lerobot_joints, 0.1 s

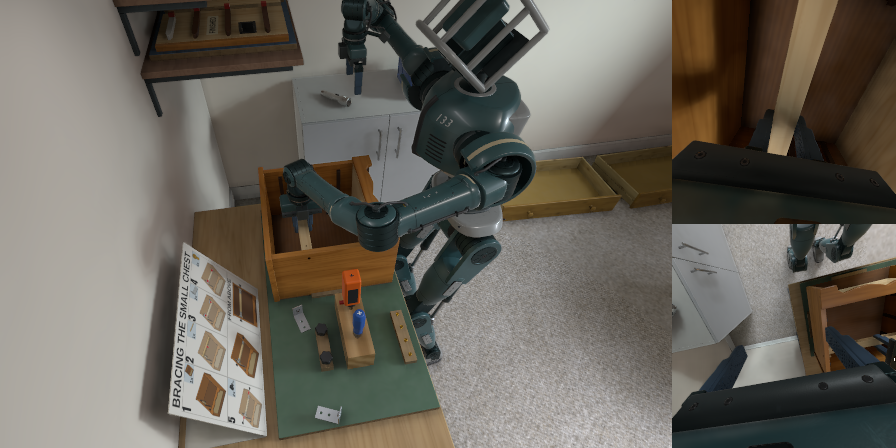R joints 129 71 -88 128 -54 111 -115, 275 -274 1217, -1 0 -100, 0 100 0, 110. L joints 87 19 -99 85 -92 80 -24, 488 53 949, 0 0 -100, -100 0 0, 29. Torso joints 453. Base. Camera 533 853 1850, -12 -66 -75, -98 18 0
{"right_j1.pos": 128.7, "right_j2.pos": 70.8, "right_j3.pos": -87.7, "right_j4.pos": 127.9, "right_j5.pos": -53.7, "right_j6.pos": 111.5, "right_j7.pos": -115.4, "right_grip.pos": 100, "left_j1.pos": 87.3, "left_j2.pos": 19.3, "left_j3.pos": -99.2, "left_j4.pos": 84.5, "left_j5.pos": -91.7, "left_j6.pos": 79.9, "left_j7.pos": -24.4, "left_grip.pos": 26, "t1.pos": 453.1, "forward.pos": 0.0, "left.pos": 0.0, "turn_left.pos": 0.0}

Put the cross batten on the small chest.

{"right_j1.pos": 128.8, "right_j2.pos": 70.8, "right_j3.pos": -87.6, "right_j4.pos": 127.9, "right_j5.pos": -53.6, "right_j6.pos": 111.5, "right_j7.pos": -115.4, "right_grip.pos": 100, "left_j1.pos": 87.2, "left_j2.pos": 19.3, "left_j3.pos": -99.3, "left_j4.pos": 84.6, "left_j5.pos": -91.8, "left_j6.pos": 79.8, "left_j7.pos": -24.3, "left_grip.pos": 39, "t1.pos": 453.0, "forward.pos": -0.1, "left.pos": 0.1, "turn_left.pos": 0.0}
